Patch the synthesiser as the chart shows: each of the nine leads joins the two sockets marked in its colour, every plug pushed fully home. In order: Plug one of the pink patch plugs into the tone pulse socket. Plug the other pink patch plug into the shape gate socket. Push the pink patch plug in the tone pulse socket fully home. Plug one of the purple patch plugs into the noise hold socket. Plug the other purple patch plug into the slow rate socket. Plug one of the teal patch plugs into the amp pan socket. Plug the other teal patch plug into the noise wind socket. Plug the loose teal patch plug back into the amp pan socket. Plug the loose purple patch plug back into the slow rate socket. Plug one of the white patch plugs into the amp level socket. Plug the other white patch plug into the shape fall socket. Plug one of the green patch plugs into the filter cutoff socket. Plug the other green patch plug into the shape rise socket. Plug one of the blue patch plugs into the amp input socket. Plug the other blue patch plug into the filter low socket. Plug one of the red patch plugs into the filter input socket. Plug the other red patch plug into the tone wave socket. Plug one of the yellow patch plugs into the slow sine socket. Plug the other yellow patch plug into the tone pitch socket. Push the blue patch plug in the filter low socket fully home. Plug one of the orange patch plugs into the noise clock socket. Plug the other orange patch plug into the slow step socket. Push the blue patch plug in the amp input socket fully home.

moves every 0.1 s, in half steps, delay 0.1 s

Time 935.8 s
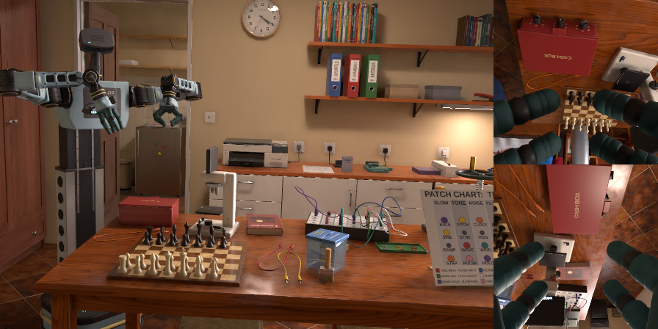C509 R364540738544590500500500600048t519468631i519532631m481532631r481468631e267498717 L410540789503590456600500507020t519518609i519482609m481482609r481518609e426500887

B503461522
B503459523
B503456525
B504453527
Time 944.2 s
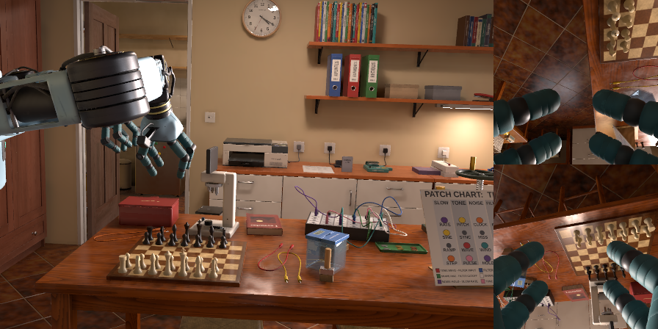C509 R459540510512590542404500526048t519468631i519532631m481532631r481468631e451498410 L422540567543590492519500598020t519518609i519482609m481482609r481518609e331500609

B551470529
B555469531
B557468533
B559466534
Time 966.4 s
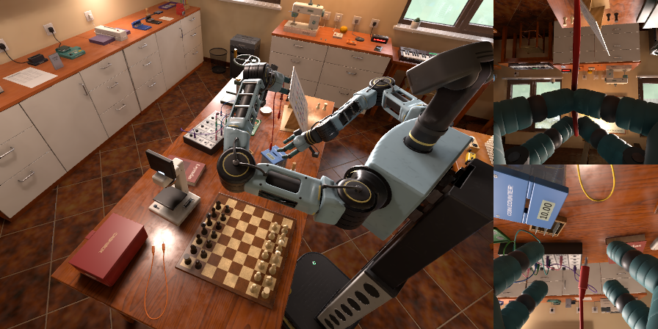C546 R556687454444576532450500413048t519468631i519532631m481532631r481468631e647625479 L540616465543550575413500550000t519504610i519493610m481494629r481507629e505616353

hold
hold
hold
hold
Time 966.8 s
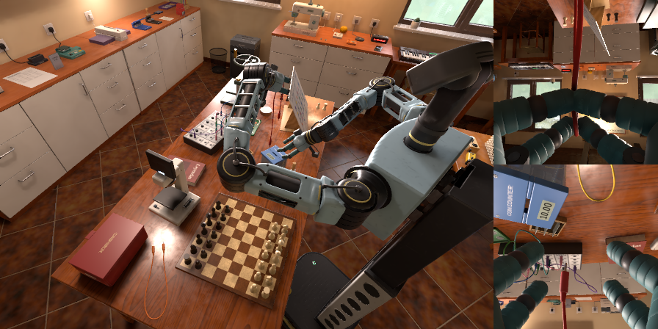C546 R556687454444576532450500413048t519468631i519532631m481532631r481468631e647625479 L540616465543550575413500550000t519504610i519493610m481494629r481507629e505616353

hold
hold
hold
hold
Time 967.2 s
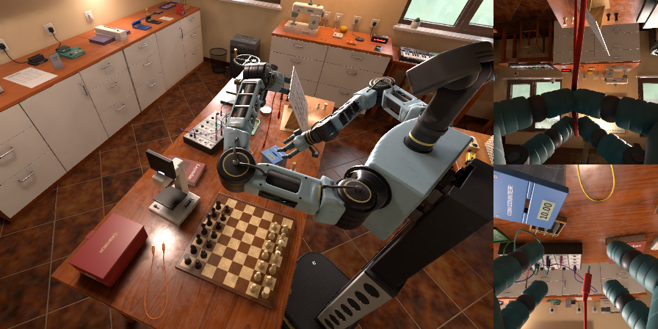C546 R556687454444576532450500413048t519468631i519532631m481532631r481468631e647625479 L540616465543550575413500550000t519504610i519493610m481494629r481507629e505616353

hold
hold
hold
hold
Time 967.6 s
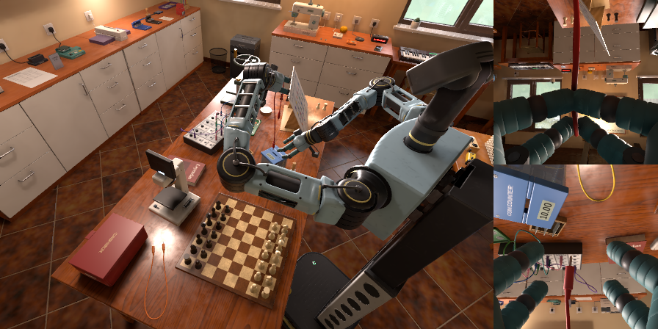C546 R556687454444576532450500413048t519468631i519532631m481532631r481468631e647625479 L540616465543550575413500550000t519504610i519493610m481494629r481507629e505616353

hold
hold
hold
hold
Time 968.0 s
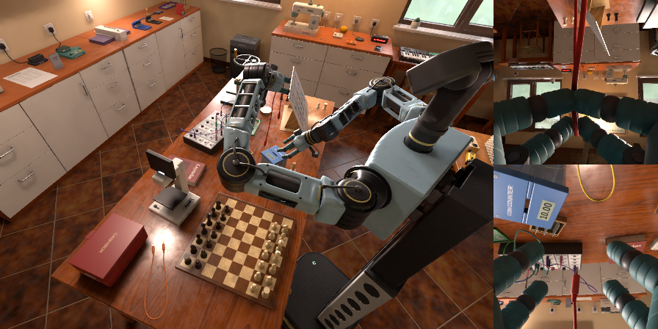C546 R556687454444576532450500413048t519468631i519532631m481532631r481468631e647625479 L540616465543550575413500550000t519504610i519493610m481494629r481507629e505616353

hold
hold
hold
hold
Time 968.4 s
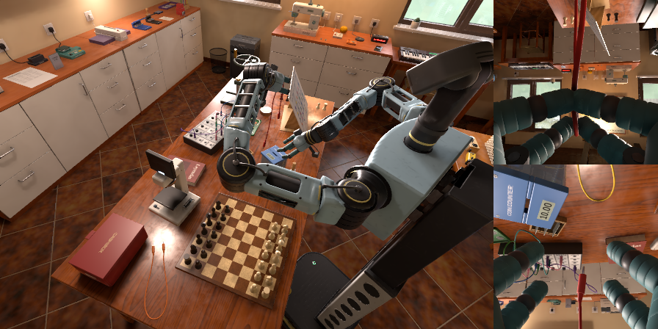C546 R556687454444576532450500413048t519468631i519532631m481532631r481468631e647625479 L540616465543550575413500550000t519504610i519493610m481494629r481507629e505616353

hold
hold
hold
hold
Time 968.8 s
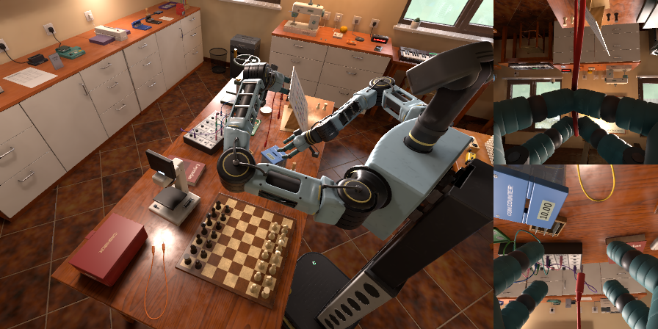C546 R556687454444576532450500413048t519468631i519532631m481532631r481468631e647625479 L540616465543550575413500550000t519504610i519493610m481494629r481507629e505616353

hold
hold
hold
hold
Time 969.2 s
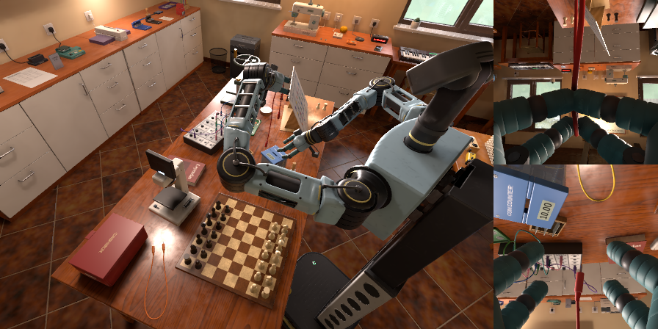C546 R556687454444576532450500413048t519468631i519532631m481532631r481468631e647625479 L540616465543550575413500550000t519504610i519493610m481494629r481507629e505616353

hold
hold
hold
hold
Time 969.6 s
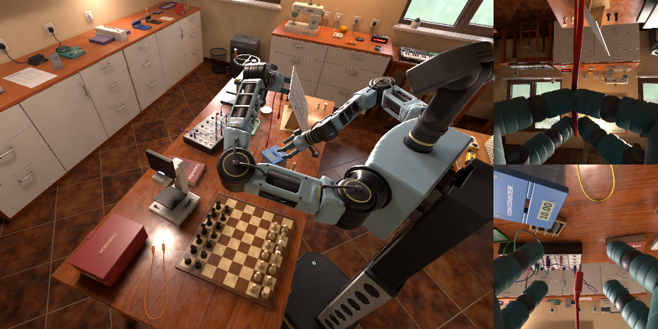C546 R556687454444576532450500413048t519468631i519532631m481532631r481468631e647625479 L540616465543550575413500550000t519504610i519493610m481494629r481507629e505616353

hold
hold
hold
R482494512494500504500t500505500i500494500m500495500r500510500
